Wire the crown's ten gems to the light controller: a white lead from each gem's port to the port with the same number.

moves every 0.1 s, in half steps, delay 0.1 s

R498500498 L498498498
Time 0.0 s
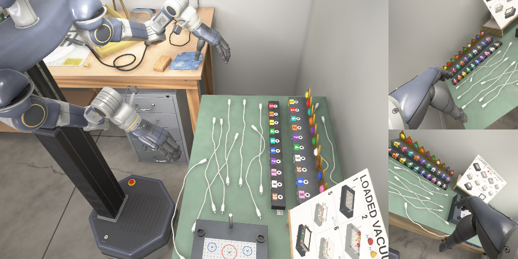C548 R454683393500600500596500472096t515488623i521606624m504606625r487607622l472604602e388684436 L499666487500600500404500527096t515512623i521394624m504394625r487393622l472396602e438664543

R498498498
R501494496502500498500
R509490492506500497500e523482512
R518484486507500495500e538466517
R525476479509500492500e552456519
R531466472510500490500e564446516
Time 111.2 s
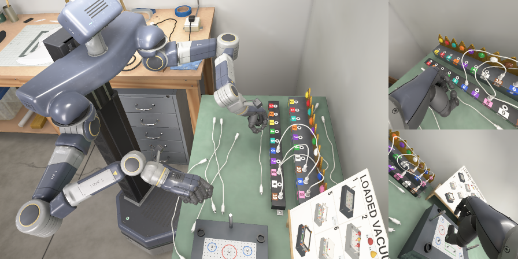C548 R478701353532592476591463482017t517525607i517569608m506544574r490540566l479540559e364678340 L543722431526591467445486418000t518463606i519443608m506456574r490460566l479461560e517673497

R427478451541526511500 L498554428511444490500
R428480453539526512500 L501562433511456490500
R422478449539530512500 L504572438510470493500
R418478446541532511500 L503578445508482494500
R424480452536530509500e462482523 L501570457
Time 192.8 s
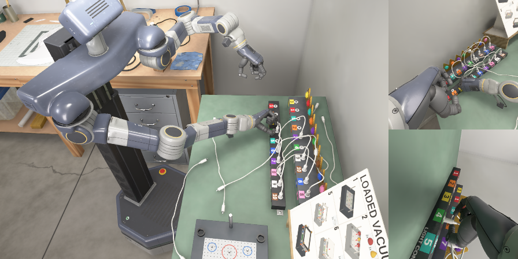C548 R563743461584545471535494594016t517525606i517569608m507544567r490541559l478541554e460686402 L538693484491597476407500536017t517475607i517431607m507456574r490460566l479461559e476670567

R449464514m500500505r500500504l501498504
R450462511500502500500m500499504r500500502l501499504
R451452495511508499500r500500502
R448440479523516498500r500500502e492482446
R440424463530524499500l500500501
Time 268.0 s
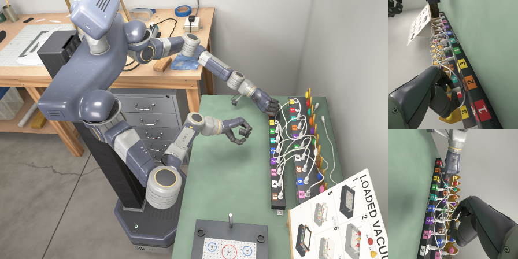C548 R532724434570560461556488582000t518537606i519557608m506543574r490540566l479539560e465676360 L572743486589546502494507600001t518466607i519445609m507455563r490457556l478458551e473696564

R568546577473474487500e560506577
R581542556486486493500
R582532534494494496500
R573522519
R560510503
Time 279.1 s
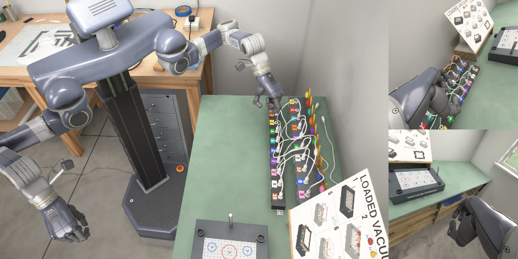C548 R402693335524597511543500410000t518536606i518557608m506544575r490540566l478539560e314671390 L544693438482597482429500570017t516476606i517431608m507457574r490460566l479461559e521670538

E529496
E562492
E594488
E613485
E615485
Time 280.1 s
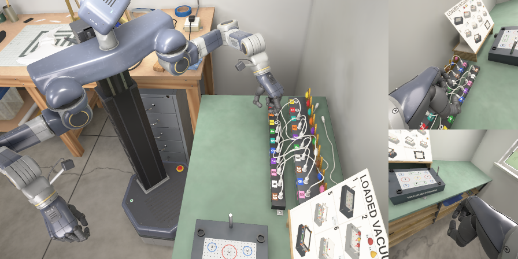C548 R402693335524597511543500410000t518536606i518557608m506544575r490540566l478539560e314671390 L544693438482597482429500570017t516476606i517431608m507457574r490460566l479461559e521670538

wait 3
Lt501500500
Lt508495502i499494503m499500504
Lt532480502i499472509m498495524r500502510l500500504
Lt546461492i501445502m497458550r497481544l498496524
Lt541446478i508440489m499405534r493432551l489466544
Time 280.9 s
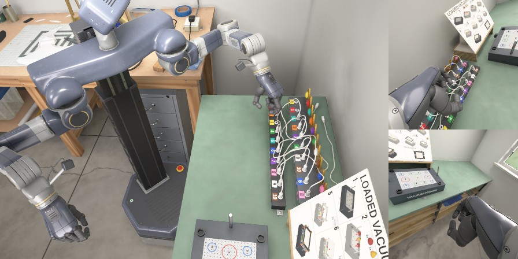C548 R402693335524597511543500410000t518536606i518557608m506544575r490540566l478539560e314671390 L544693438482597482429500570015t537465610i516413616m504456590r490462573l478462562e521670538

Lt514443468i508456481m500401504r493400521l484428530
Lt492456472i508480486m499436481r495419491l484426504
Lt487476484i505492492r499461481l489454486
Lt492490492m500492492r500489491l497484489
L500500502t495497499m500494494r500495495l498493493
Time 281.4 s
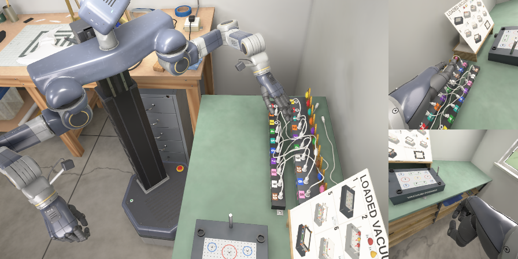C548 R402693335524597511543500410000t518536606i518557608m506544575r490540566l478539560e314671390 L544693438482597482429500570028t559398575i526357598m505352607r483361603l462384592e521670538

L518502509503514493500r500496496l499495495
L539504518506534487500r500497497l499496496
L557506525511546478500r500498498
L570510531514550471500
L575510534515552465500r500499499e508504489
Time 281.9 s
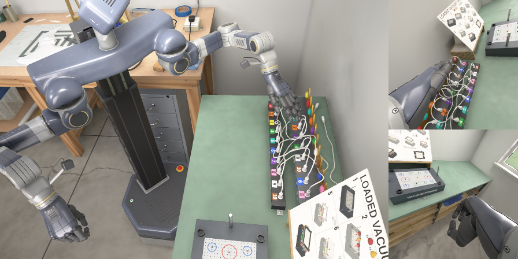C548 R402693335524597511543500410000t518536606i518557608m506544575r490540566l478539560e314671390 L554695442490599491449502586030t555396574i527356597m505347602r483356598l460377585e522674537

L573510535514552461500e505502493
L571508537516550459500e507502491
L573508539518550459500e507502491
L573504539520550458500e507498491
L571500539521548458500e509490490
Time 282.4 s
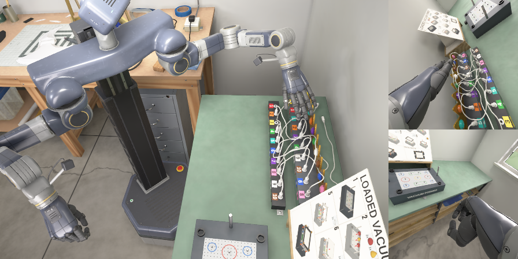C548 R402693335524597511543500410000t518536606i518557608m506544575r490540566l478539560e314671390 L576697452525597503495498600030t555396574i527356597m505347602r483355597l460377585e523674534

L571498539525546455500e507488493
L570498541529546455500e507486493
L568496542531546454500e503490495
L568498542533544454500e502492498
L568496542537542455500e502488498
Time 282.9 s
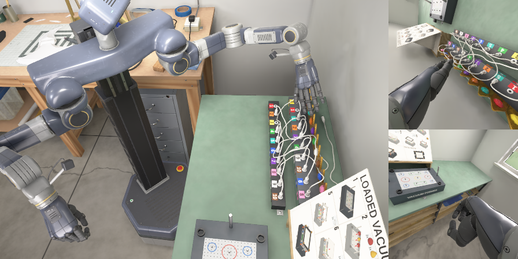C548 R402693335524597511543500410000t518536606i518557608m506544575r490540566l478539560e314671390 L597696463563577506531468590030t555396574i527356596m505347602r483355597l460377585e525671532

L566494542542540457500e505482495
L562490543544538462500e503478495
L558488543547538466500e509474490
L553486542549538468500
L551486540552536471500
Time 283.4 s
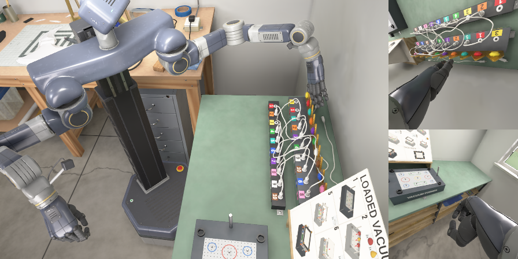C548 R402693335524597511543500410000t518536606i518557608m506544575r490540566l478539560e314671390 L616694474588547503539425553030t555396574i527356596m505347602r483355597l460377585e526665531

L549484539550536474500
L547486539547536476500
L542488536540532481500
L533488529530526487500e505486493
L519492519519516493500e500488498
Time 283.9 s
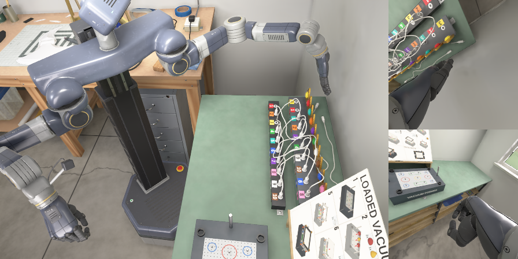C548 R402693335524597511543500410000t518536606i518557608m506544575r490540566l478539560e314671390 L629690483595529489529404504030t555396574i527356596m505347602r483355597l460377585e527661529

L505496507508508497500
hold
L498498500
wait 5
L496496501
hold
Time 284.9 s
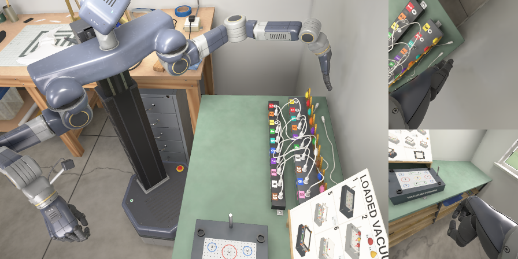C548 R402693335524597511543500410000t518536606i518557608m506544575r490540566l478539560e314671390 L631689485595527485527404497030t555396574i527356596m505347602r483355597l460377585e527661529

hold
hold
L503520516497490509500
L507542533495478517500
L511558545494470523500
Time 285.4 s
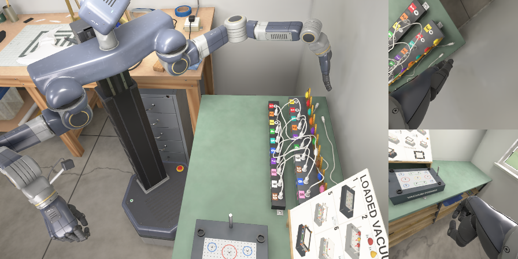C548 R402693335524597511543500410000t518536606i518557608m506544575r490540566l478539560e314671390 L632693488594533492533406502030t555396574i527356596m505347602r483355597l460377585e529662527

L513564553494466527500
L512572549494468527500
L506580539496474523500
L500584526497484517500
L494584515500492512500e510528472
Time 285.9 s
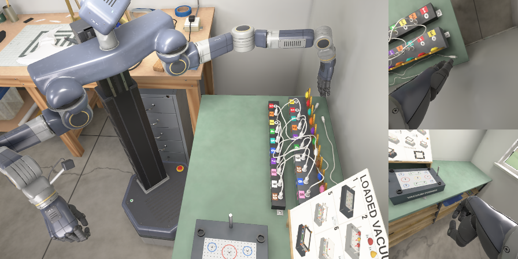C548 R402693335524597511543500410000t518536606i518557608m506544575r490540566l478539560e314671390 L635715500584553512551416516030t555396574i527356596m505347602r483355597l460377585e534668515

L491574506501498508500
L492560501501500504500
L492546501501500504500
L494534501
L496518501
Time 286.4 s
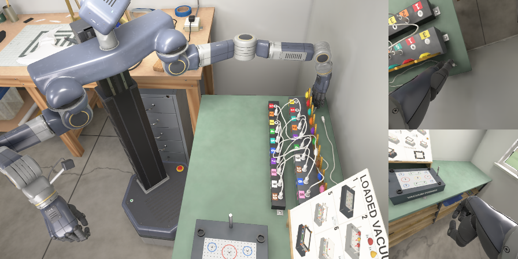C548 R402693335524597511543500410000t518536606i518557608m506544575r490540566l478539560e314671390 L633731501581557514555418516030t555396574i527356596m505347602r483355597l460377585e534675512

L496506501
hold
L498498502
hold
hold
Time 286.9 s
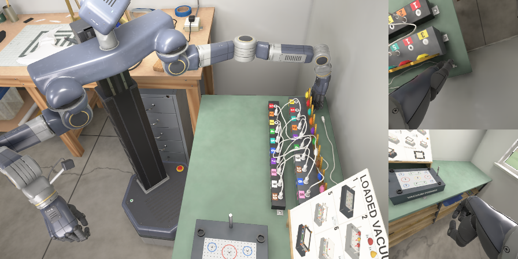C548 R402693335524597511543500410000t518536606i518557608m506544575r490540566l478539560e314671390 L633732501581557514555418516030t555396574i527356596m505347602r483355597l460377585e534675512

L502506498
L504516497
L502518498
L500514502
L498508502
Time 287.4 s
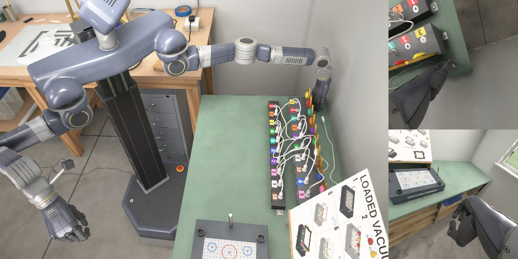C548 R402693335524597511543500410000t518536606i518557608m506544575r490540566l478539560e314671390 L634736500581557514555418516030t555396574i527356596m505347602r483355597l460377585e535677509

L496504503
L494502515
L494502527500500498500
L494500535
L494500539500500498500
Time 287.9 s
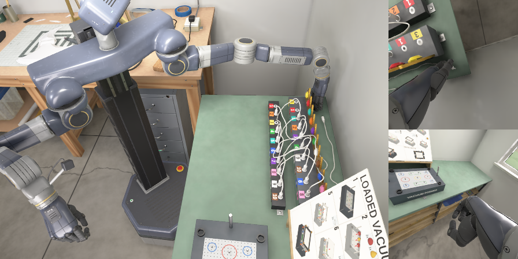C548 R402693335524597511543500410000t518536606i518557608m506544575r490540566l478539560e314671390 L633737505581557513555418517030t555396574i527356596m502347602r483355597l460377585e534677513

L494500539499500496500m503500500
L494500535
L496500523
L498498511m504500500
L498488502
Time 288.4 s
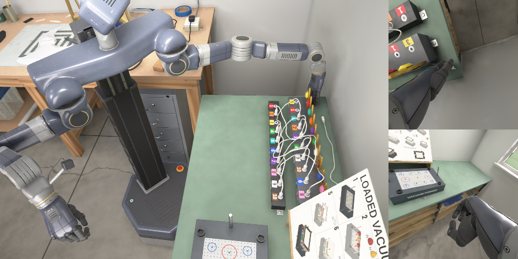C548 R402693335524597511543500410000t518536606i518557608m506544575r490540566l478539560e314671390 L632736511582556513554418518030t555396574i527356596m503347602r483355597l460377585e532678518

L500474502m504500500
L502454500501502496500m501500500e502476510
L504436499501500494500m498500500e496464515
L504414499499500494500
L504400499499500494500
